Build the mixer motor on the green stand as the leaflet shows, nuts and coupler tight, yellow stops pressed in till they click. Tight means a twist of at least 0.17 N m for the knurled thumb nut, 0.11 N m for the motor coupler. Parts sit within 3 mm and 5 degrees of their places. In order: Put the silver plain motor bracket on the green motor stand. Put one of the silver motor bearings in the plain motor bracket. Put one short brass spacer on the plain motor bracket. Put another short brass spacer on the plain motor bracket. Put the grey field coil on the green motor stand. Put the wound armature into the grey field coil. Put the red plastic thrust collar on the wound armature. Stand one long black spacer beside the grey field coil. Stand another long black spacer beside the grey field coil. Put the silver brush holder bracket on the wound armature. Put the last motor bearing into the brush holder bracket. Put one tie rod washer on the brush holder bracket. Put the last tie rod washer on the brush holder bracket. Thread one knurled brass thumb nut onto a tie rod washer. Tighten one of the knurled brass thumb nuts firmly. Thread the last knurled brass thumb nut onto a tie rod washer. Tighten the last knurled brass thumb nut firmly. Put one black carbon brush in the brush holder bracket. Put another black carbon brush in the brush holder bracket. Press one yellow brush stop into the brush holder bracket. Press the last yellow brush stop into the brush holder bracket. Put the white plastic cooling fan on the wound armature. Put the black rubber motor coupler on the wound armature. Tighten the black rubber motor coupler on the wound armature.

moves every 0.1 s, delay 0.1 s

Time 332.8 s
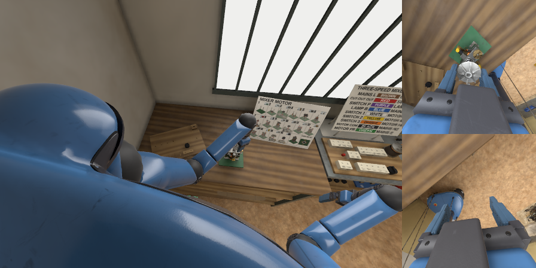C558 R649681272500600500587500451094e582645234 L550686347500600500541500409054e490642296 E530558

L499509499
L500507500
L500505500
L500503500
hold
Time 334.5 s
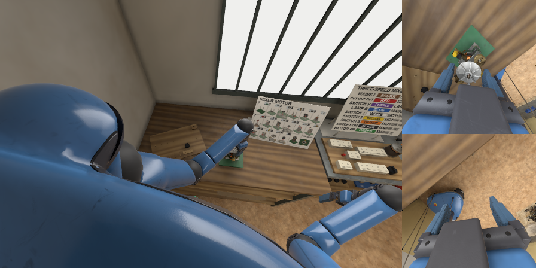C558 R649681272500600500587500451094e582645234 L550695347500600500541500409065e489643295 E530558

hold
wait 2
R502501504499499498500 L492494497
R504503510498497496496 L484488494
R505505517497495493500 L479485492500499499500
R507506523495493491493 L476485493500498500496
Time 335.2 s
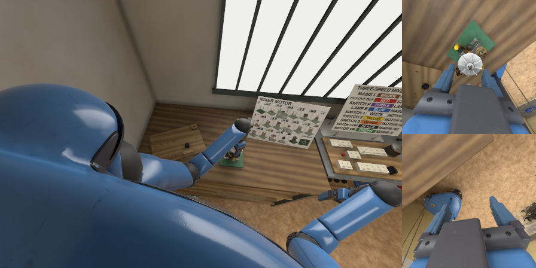C558 R650683275504600498589495454094e582645235 L545692345500600500541500409065e486644294 E530558

R505507527494492489500 L472491500500493500500
R503506529494490487490 L469499509499488500492
R499505529494489487500 L466507516499485500500
R497504528494488487500 L463512521500484501496
R495502526494488487500 L461515521500483501500
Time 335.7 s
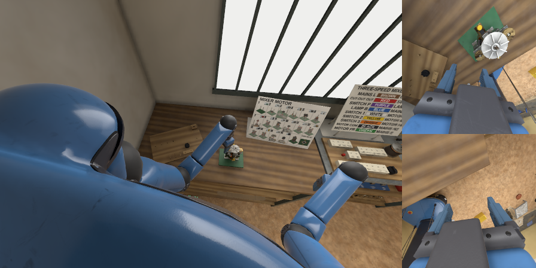C558 R651686290527596490592471472084e579645241 L528690349501600500558499419053e478647290 E530558

R492500525495488488495 L461517520500483500495
R491499524495488488500 L460518518501483500500
R490498524495488487500 L459518516501482501497
R488497523495488487500 L459518514500482501500
R487496522495488488495 L458518512500483500500
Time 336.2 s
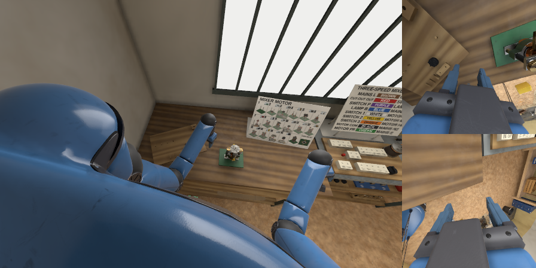C558 R647686304552585489585448497079e573646244 L506700359500600500582500442045e470649289 E530558

R486495521495488488500 L458518510501483500500
R485494521496487488500 L458518508501483501500
R484493520496487488500 L460517506500483501500
R483493519496488488496 L463516506500484500500
R483493518496488487500 L471516508501487500500
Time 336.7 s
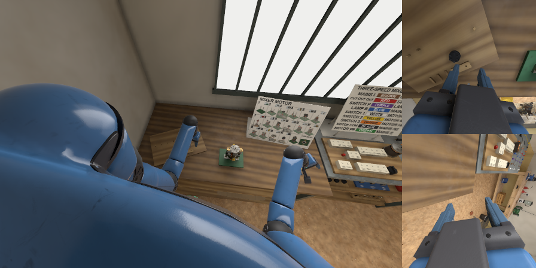C558 R638683315572570497569430521070e566647243 L484710363500600500596500472045e464650286 E530558

R482492518496487487500 L479515509500490501500
R480491517496487488500 L488511510500493501500
R480491517496488488496 L495507509501495500500
R479491516497488487500 L499504504
R478491515497487487500 L500501501
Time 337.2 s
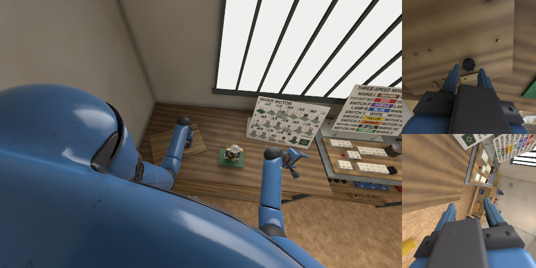C558 R627678324585551512543419540066e560648240 L475717368500600500599500487045e463649289 E530558

R477490514497487487500
R476490513497488487496
R476490513496488487500
R475490513496488487500
R474491511497488488500
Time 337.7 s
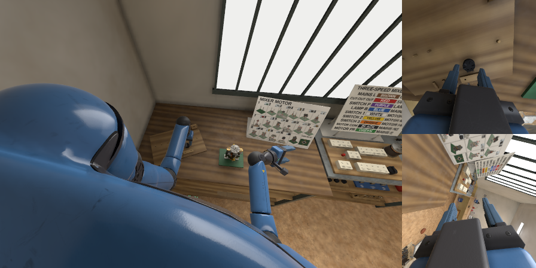C558 R614673332590530530511415552062e556650235 L475717368500600500599500486045e463649289 E530558

R474492510497488488496
R473492509497487487500
R473493509497487487500
R472494508498488487500
R472495507497488487495
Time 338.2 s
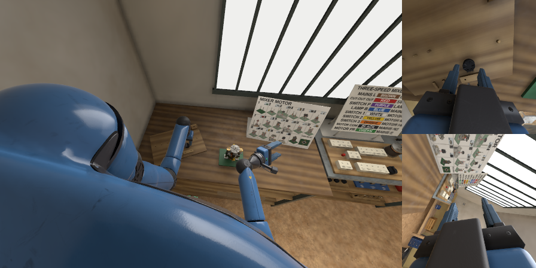C558 R599668337586511550478420555058e554651230 L475717368500600500599500486045e463649289 E530558

R471496506497488487500
R471497505497488487500
R471499504497487487500
R471501504497487487496
R471503502496488487500
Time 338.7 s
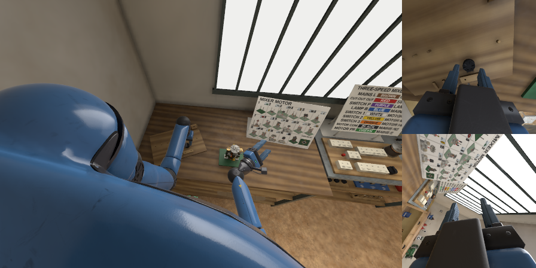C558 R583667340573494569447432551049e553651224 L475717368500600500599500486045e463649289 E530558

R471505501496488487500
R471508500496488487500
R471510499495488487496
R473512498495488488500
R474516497494488488500
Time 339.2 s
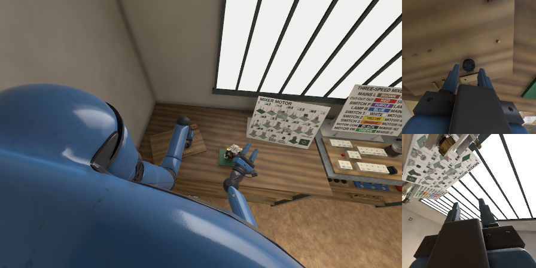C558 R567671340553485584422453541045e554651219 L475717368500600500599500486045e463649289 E530558

R476519496494488488500
R477522495493488488496
R478527492492488488500
R480530491492489488500
R483534489491489489500
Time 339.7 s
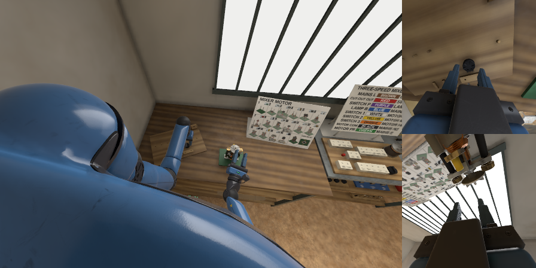C558 R553686336527488596405480524041e555651214 L475717368500600500599500486045e463649289 E530558

R486536488490490490496
R490536487490491491500
R493533488491493492500
R497526490492495494500
R498517493495497497500
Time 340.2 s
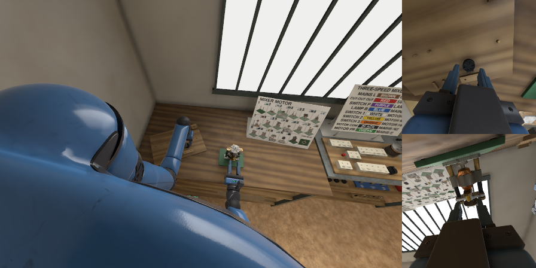C558 R548703330512500599401498512037e556651212 L475717368500600500599500486045e463649289 E530558

R499509496497498499500
R500502499499499500503
R500499500500500500500
hold
hold
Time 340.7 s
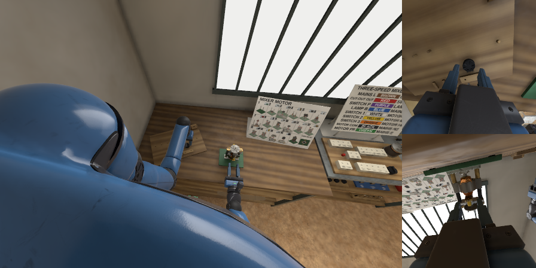C558 R548706329510504599400500510037e556651212 L475717368500600500599500486045e463649289 E530558

R500499501500500500496
hold
hold
hold
L500506500499500500500
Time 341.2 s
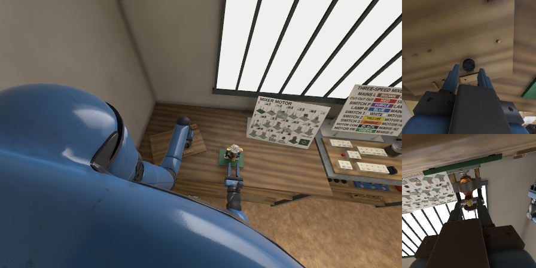C558 R548706329510504599400500510036e556651212 L475717368500600500599500486045e463649289 E530558

L500513500
L500515500
L500515499
L500512499
R500500499 L500508500
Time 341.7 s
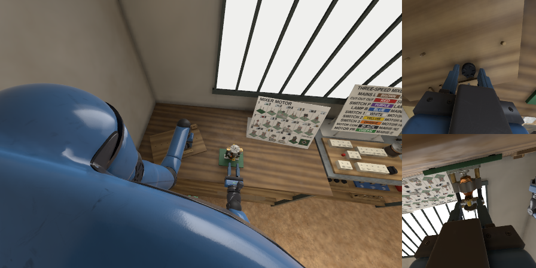C558 R548706329510504599400500510036e556651212 L475724368500600499599500486045e463649291 E530558

L500504500
hold
hold
L500500500500500501460
L500500500500500501460
L500499500500500500460
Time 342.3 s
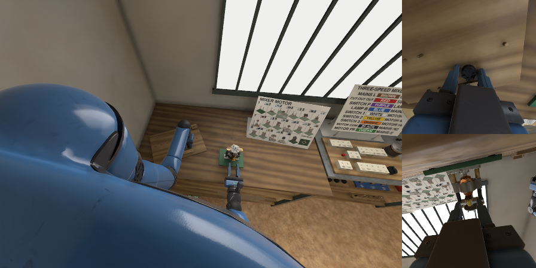C558 R548706329510504599400500510036e556651212 L475725368500600500599500486045e463649291 E530558

hold
hold
L500500500500500500467
L500499500
L500492500
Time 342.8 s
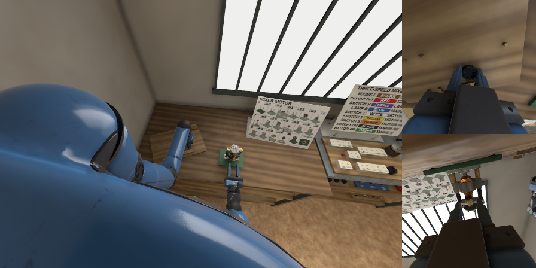C558 R548706329510504599400500510036e556651212 L475725368500600500599500486032e463649291 E530558

L500484500
L500483499
L500485499
L500491500
hold
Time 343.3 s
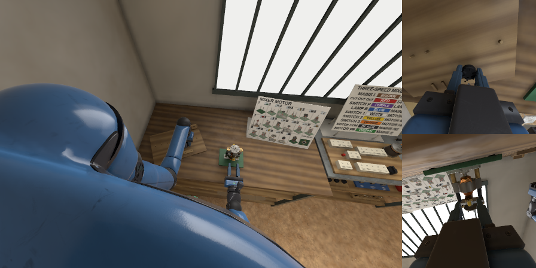C558 R548706329510504599400500510036e556651212 L475718368500600500599500486032e463649290 E530558

hold
hold
L503492499500497500500
L508483498500493500500
L519476495500489500500
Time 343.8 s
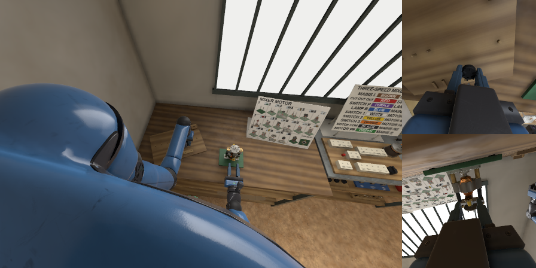C558 R548706329510504599400500510036e556651211 L476717368500600500599500488032e463649289 E530558

L530474491500486500500
L538476489500484500500
L541478489500482500500
L543480489500482499500
L544481489499482499500
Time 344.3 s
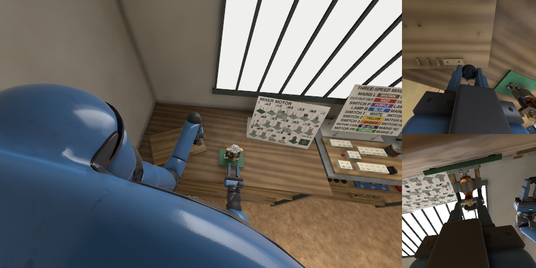C558 R548706329510504599400500510036e556651212 L492704364499600500599501516032e466649288 E530558

L545481489499482499500
L545481489500482500500
L545482488500483500500
L544482488500483499500
L544482489500482499500
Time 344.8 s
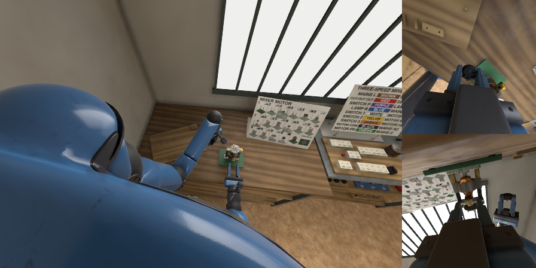C558 R548706329510504599401500510036e556651212 L520692357499600500586501550032e476647293 E530558

L544483488500482500500
L542485488500483500500
L538488488500485499500
L532494488500487499500
L526499489500489499500
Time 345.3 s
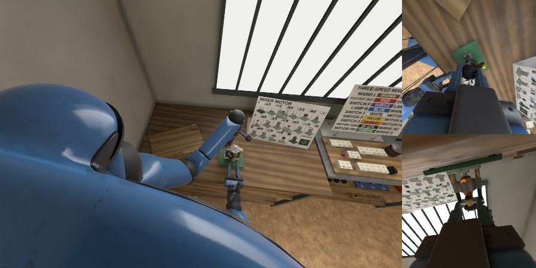C558 R548706329510504599401500510036e556651212 L542685351500600500567500575032e487643296 E530558

L518502491500493500500
L512503494500496500500
L506502497
L501501499
hold
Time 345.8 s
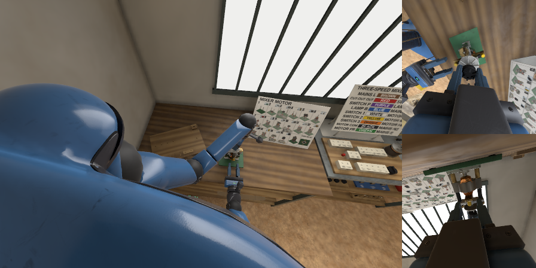C558 R548706329510504599400500510036e556651212 L550686347499600500559500581032e490642296 E530558

hold
hold
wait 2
R501500506
R502500512
R502499515501500499500
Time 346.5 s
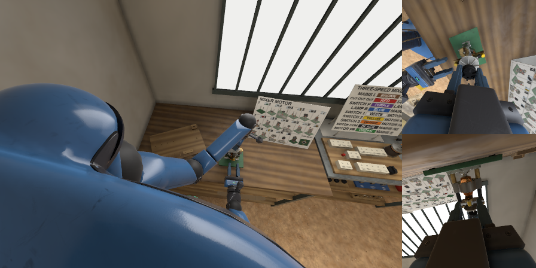C558 R548706330510504599400500510036e555651213 L550686347500600500559500581032e490642296 E530558

R502500515
R502500517
R502500517
R502500516
R502499517
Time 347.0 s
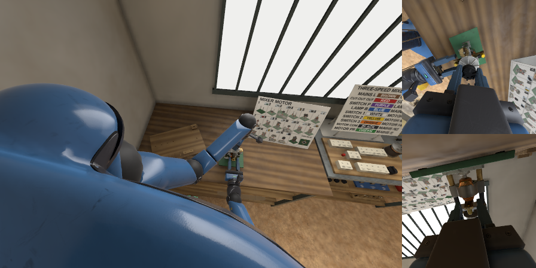C558 R549706339510503599400501510036e554651221 L550686347500600500559500581032e490642296 E530558

R502499517
R502500516
R501500514
R501500512
R501500506
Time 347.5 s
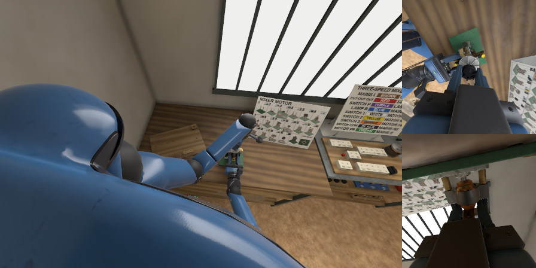C558 R550706347510503599400501510036e552650230 L550686347500600500559500581032e490642296 E530558

hold
hold
R500500500500500500464
R500500500
hold
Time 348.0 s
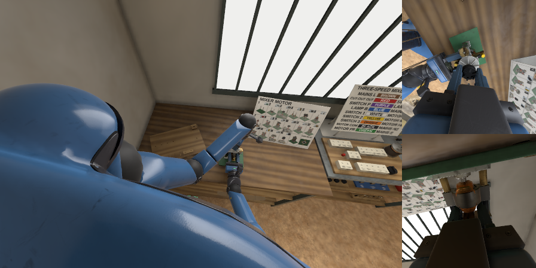C558 R550706349510503599400501510036e552650233 L550686347500600500559500581032e490642296 E530558

hold
hold
hold
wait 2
L500503500500499500500
L500506499
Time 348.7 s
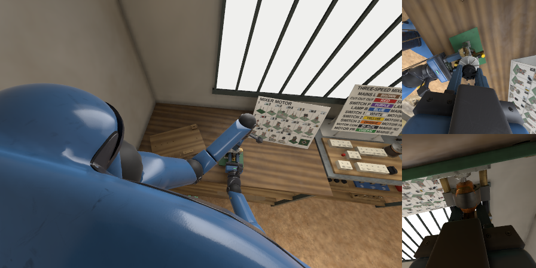C558 R550706349510503599400501510032e552650232 L550686347500600500559500581032e490642296 E530558

L500506499
L500505500500500499500
L500503500
hold
hold
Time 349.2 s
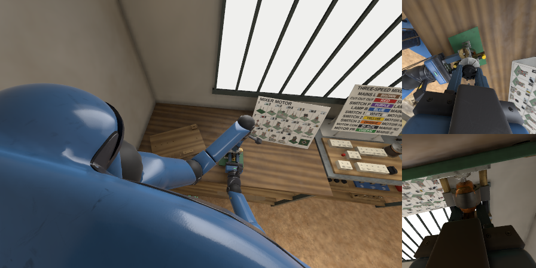C558 R550706349510503599400501510032e552650232 L550689347501600500558500581032e490643296 E530558

L500501500
L500501500500502500500
L500501500500515500500
L500501500500530500500
L500501500500542500500
L500501500500551500500
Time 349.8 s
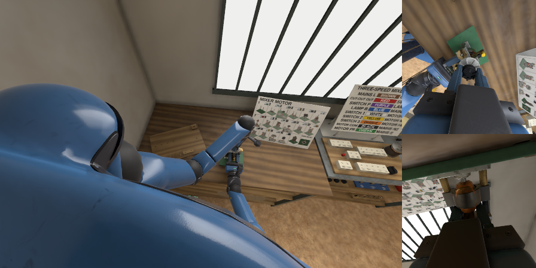C558 R550706349510503599400501510032e552650233 L550689347500600500575500566032e490643296 E530558

L500501500500555500500
L500501500500555500500
L500501500500555500500
L500501500500555500500
L500501500500556500500
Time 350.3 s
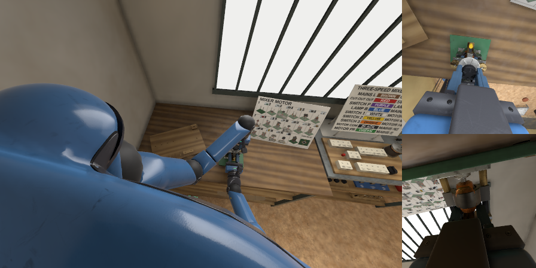C558 R550706349510503599400501510032e552650233 L550689347500600500596500473032e490642296 E530558

L499501500500556500500
L499501500500555500500
L500501500500555500500
L500501500500555501500
L500501499500555501500
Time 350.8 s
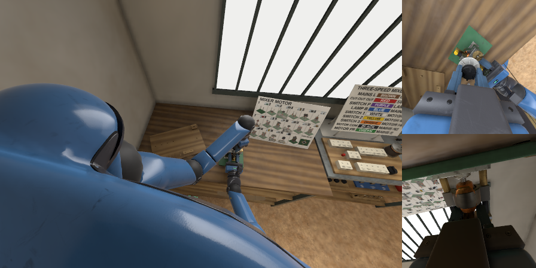C558 R550706349510503599400501510032e552650233 L550689347500600500524500403032e490642296 E530558

L499501499500555500500
L499501500500555500500
L499501500500555500500
L500501500500555500500
L500501500500555501500
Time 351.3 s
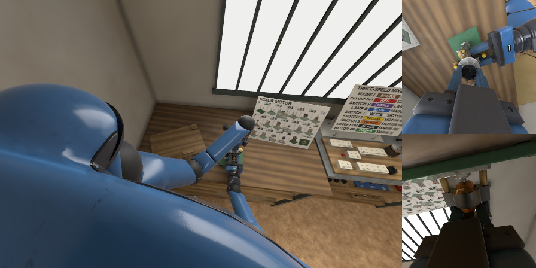C558 R550706349510503599400501510032e552650233 L550689347500600500421500438032e490643296 E530558

L500501500500555501500
L499501500500554500500
L499501500500553500500
L499501500500547500500
L500501500500537500500
